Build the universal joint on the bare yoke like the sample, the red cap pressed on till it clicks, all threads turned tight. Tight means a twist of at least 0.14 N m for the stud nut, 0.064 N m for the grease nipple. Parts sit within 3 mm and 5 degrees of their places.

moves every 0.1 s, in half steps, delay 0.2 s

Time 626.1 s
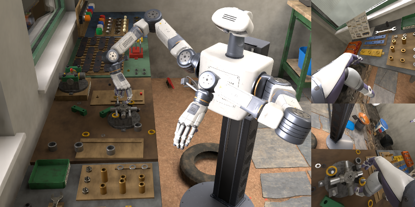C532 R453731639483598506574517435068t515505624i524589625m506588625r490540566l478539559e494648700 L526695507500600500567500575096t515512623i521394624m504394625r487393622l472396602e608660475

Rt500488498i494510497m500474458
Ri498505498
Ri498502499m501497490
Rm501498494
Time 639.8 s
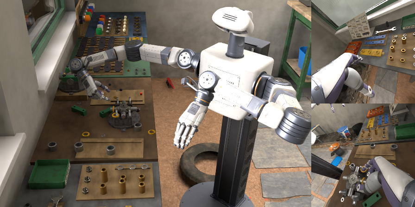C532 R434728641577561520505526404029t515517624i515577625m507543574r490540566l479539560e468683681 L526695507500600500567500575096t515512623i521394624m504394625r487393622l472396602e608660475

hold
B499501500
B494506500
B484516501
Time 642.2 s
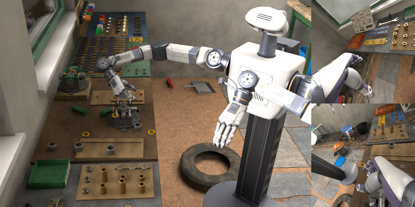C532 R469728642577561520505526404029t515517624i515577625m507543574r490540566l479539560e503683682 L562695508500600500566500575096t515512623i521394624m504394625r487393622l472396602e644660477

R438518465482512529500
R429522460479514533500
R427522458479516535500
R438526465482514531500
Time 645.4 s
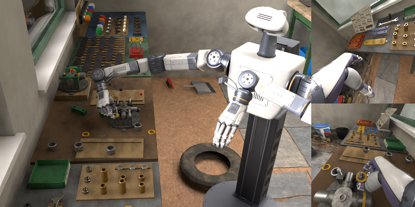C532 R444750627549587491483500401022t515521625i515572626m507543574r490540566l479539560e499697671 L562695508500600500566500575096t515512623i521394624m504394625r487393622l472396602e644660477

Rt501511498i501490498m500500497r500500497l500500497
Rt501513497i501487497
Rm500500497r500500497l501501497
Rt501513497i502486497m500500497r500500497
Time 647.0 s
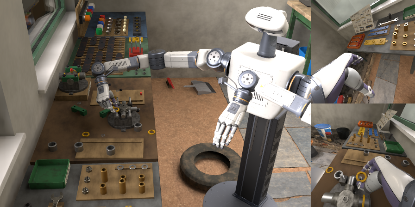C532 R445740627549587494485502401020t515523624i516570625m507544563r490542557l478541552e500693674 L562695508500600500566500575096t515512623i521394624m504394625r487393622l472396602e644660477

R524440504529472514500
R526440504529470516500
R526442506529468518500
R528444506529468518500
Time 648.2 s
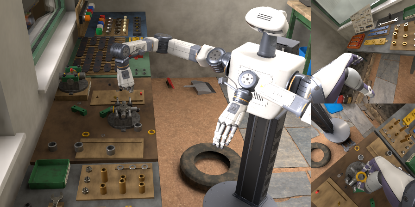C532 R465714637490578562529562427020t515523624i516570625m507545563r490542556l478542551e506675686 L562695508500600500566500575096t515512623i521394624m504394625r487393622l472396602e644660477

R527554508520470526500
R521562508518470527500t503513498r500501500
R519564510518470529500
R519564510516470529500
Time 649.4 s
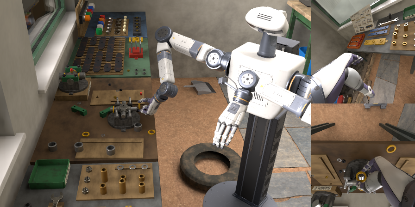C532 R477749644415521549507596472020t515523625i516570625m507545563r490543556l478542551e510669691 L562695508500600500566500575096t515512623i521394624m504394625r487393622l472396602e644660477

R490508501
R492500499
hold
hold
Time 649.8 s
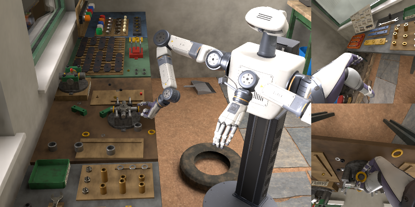C532 R476753644411513544502597474020t515523625i516570625m507545563r490543556l478542551e509673690 L562695508500600500566500575096t515512623i521394624m504394625r487393622l472396602e644660477

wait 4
R498500500500498502500
R494500500500496502500
R492500501
R492500501500498500500
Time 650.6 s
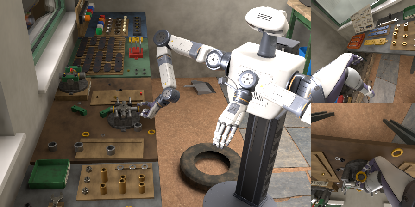C532 R475752644411513543501597474020t515523625i516570625m507545563r490543556l478542551e509672690 L562695508500600500566500575096t515512623i521394624m504394625r487393622l472396602e644660477

hold
hold
hold
R492500499
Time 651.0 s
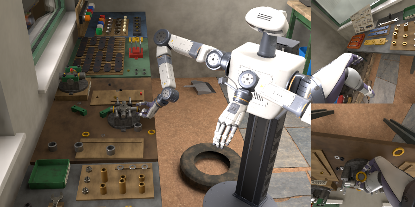C532 R474752644410513542502597474020t515523625i516570625m507545563r490543556l478542551e509672690 L562695508500600500566500575096t515512623i521394624m504394625r487393622l472396602e644660477

R484500499
R478500498
R480500498500498500500
hold
hold
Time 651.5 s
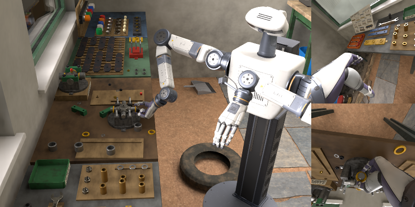C532 R471752644410513542502597474020t515523625i516570625m507545563r490543556l478542551e509672690 L562695508500600500566500575096t515512623i521394624m504394625r487393622l472396602e644660477

hold
R500500500t500507499i500493499
Rt499500500i500499500
Rt500498500i500502500
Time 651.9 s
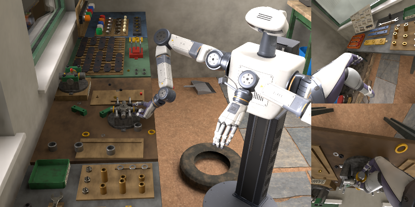C532 R470752643410513541502597474020t515523625i516570625m507545563r490543556l478542551e509671690 L562695508500600500566500575096t515512623i521394624m504394625r487393622l472396602e644660477

Rt500496500i500504500
Rt500494500i500506500m500499503r500499502l500499501
Ri500504500m500499506r500500504l501498505
Rt500498500m500500506r500499504l500499503
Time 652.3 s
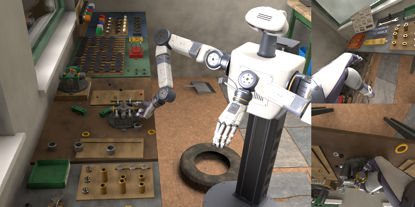C532 R470752643410513541502597474024t515521625i515573626m507545563r490543556l478542551e509671690 L562695508500600500566500575096t515512623i521394624m504394625r487393622l472396602e644660477

Rm500500506r500497504l501498503
Rm500499505r500498504l501498503
Ri500499500m500499504r500498503
Rr500500502
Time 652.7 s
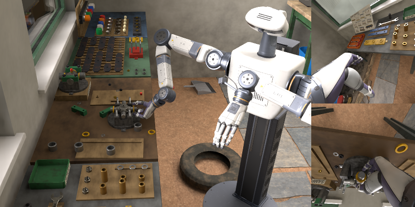C532 R470752643410513541502597474030t515516625i515577626m507544570r490541561l478540555e509671690 L562695508500600500566500575096t515512623i521394624m504394625r487393622l472396602e644660477

Rr500500502l500500502
Rm500500501
R504500498t501495500i500505500r500500502
R512498495l500501501
R519492487500504498500t500496500
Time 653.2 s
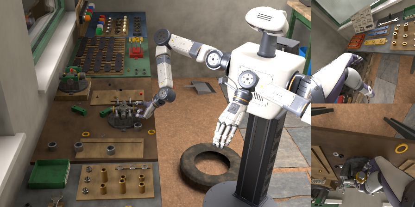C532 R470752643410513541502597474029t515516625i515577626m507543574r490540565l478538559e509671690 L562695508500600500566500575096t515512623i521394624m504394625r487393622l472396602e644660477

R522484476499510492500
R511474463497520484500
R493462455494532475500
R480452448490542467500
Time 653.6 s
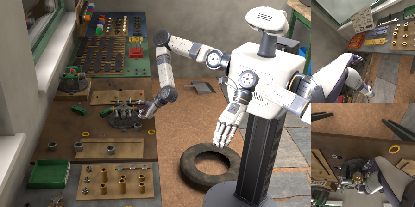C532 R474750640413517546505596473036t515512625i515581626m507543574r490540566l478539560e508673689 L562695508500600500566500575096t515512623i521394624m504394625r487393622l472396602e644660477

R474448446489546463500
R472448446487546463500
R472450446485544465500
R470456446483544467500
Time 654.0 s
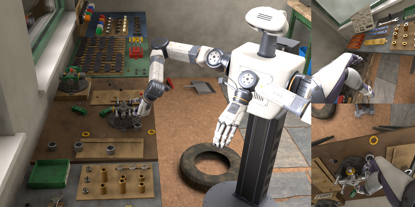C532 R470741630436539567517591463036t515512625i515581626m507543574r490540566l478539560e504681684 L562695508500600500566500575096t515512623i521394624m504394625r487393622l472396602e644660477

R468466445482544469500
R468478445482544471500
R466488441480544470500e475516434
R465494439476544472500e477504438
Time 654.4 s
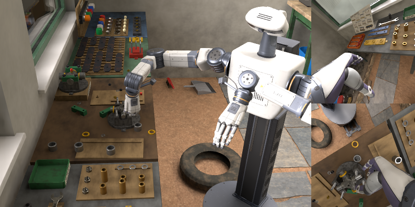C532 R465733618473560575524580445036t515512625i515581626m507543574r490540566l478539560e498690671 L562695508500600500566500575096t515512623i521394624m504394625r487393622l472396602e644660477

R463496439474546474500e483510440
R463498439472546476500e486514443
R462500441472546476500e490508449
R464502443472546478500e493510455
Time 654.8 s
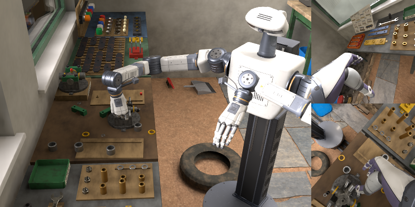C532 R459732605511575565517563425036t515512625i515581626m507543574r490540566l478539560e493693657 L562695508500600500566500575096t515512623i521394624m504394625r487393622l472396602e644660477

R468506447469546482500
R470514452469544484500
R471528458469544486500
R475540460467544485500
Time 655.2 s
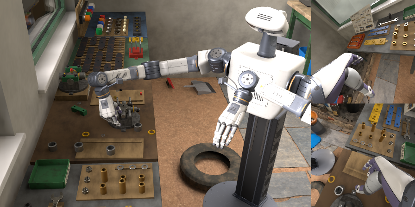C532 R453733592542582538497544410036t515512625i515581626m507543574r490540566l478539560e491696647 L562695508500600500566500575096t515512623i521394624m504394625r487393622l472396602e644660477

R477546462465546487500
R477550462463548489500
R479552462463548491500
R481552464464544493500
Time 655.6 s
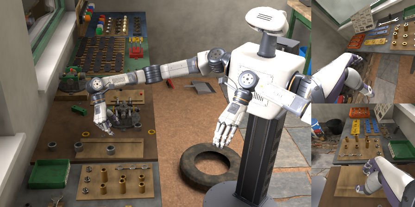C532 R448741581558582501470522407036t515512625i515581626m507543574r490540566l478539560e493702647 L562695508500600500566500575096t515512623i521394624m504394625r487393622l472396602e644660477

R484550469470538496500
R490546477478528498500
R495534488488516501500
R498520496
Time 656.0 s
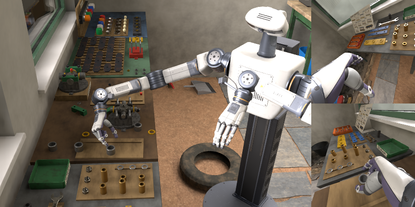C532 R444752573556574464444503418036t515512625i515581626m507543574r490540566l478539560e498712652 L562695508500600500566500575096t515512623i521394624m504394625r487393622l472396602e644660477

R500508498
R500502500500500500500
hold
hold
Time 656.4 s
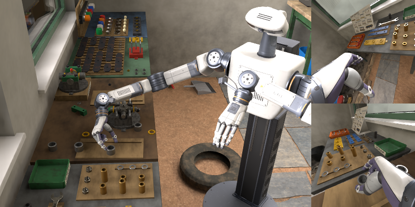C532 R444756571554573459440500420036t515512625i515581626m507543574r490540566l478539560e500716653 L562695508500600500566500575096t515512623i521394624m504394625r487393622l472396602e644660477

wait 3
R498512500
R498524500
R498530500
R498530502
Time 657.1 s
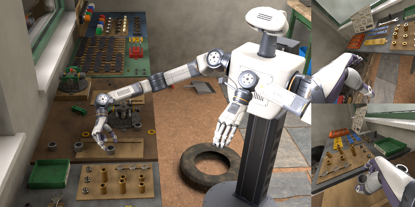C532 R443757571554573459440500420036t515512625i515581626m507543574r490540566l478539560e500716652 L562695508500600500566500575096t515512623i521394624m504394625r487393622l472396602e644660477

R500524500
R500516500
R500508500
hold
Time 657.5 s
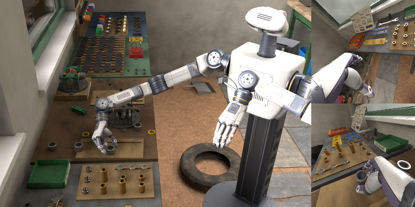C532 R443763571554573459440500420036t515512625i515581626m507543574r490540566l478539560e501718650 L562695508500600500566500575096t515512623i521394624m504394625r487393622l472396602e644660477

hold
Rt500506500i500495500
hold
Rt500506500i500495500
Rt500504500i500494500
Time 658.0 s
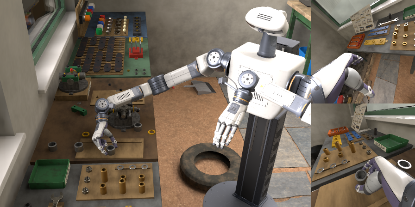C532 R443763571554573459440500420032t515515625i515579626m507543574r490540566l478539560e501718649 L562695508500600500566500575096t515512623i521394624m504394625r487393622l472396602e644660477

Rt500504500i500494500
Rt500504500i500494500
Rt500507498i500492498
Rt502523494i503477493m500500497r500501498l501500498
Rt504538486i506464485r500500497
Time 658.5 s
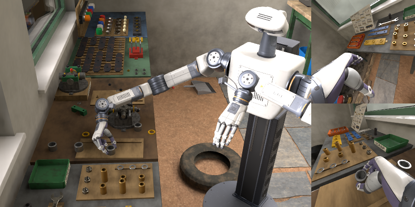C532 R443763571554573459440500420024t515519625i515573626m507543574r490540566l478539560e501718649 L562695508500600500566500575096t515512623i521394624m504394625r487393622l472396602e644660477

Rt504542484i506461483m500500497r500500497l501500497
Rt504542483i507460482m500500497r500500497
Rm500500497r500500497l501500498
Rm500500497r500500497l501500498
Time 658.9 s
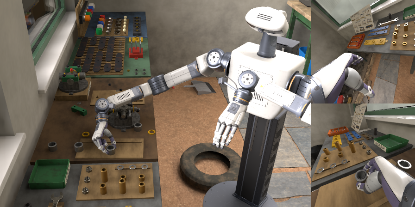C532 R443763571554573459440500420021t515521624i515571625m507543571r490540564l479539557e501718649 L562695508500600500566500575096t515512623i521394624m504394625r487393622l472396602e644660477

Rt505540484m500500497r500500497l500500498
hold
Rm500500497r500501497l500500498
R500496500
R500490500
